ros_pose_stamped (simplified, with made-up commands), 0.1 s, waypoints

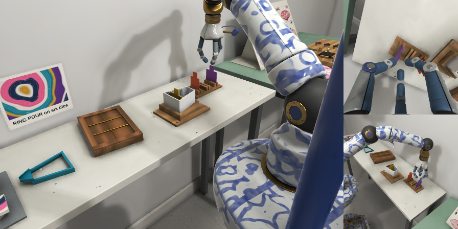R 627 -184 124, 0 0 -100, -19 98 0, 23, tips 0 -20 147, 17 10 147, -17 10 147. Base. Camera -196 470 492, 75 -42 -51, -51 -86 -4
pose: {position: {x: 0.6275, y: -0.1839, z: 0.1245}, orientation: {x: -0.097, y: 0.995, z: 0.000, w: 0.002}}
gripper: {position: 0.0227}
thumb: {thumb_x: 0.0000, thumb_y: -0.0195, thumb_z: 0.1468}
index: {index_x: 0.0167, index_y: 0.0097, index_z: 0.1466}
middle: {middle_x: -0.0167, middle_y: 0.0095, middle_z: 0.1468}
base: {forward: 0.0000, left: 0.0000, turn_left: 0.000}

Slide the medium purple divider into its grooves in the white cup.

pose: {position: {x: 0.6303, y: -0.1885, z: 0.1246}, orientation: {x: -0.097, y: 0.995, z: -0.001, w: 0.004}}
gripper: {position: 0.0224}
thumb: {thumb_x: 0.0000, thumb_y: -0.0196, thumb_z: 0.1468}
index: {index_x: 0.0168, index_y: 0.0097, index_z: 0.1469}
middle: {middle_x: -0.0164, middle_y: 0.0095, middle_z: 0.1470}
base: {forward: 0.0004, left: 0.0005, turn_left: 0.000}
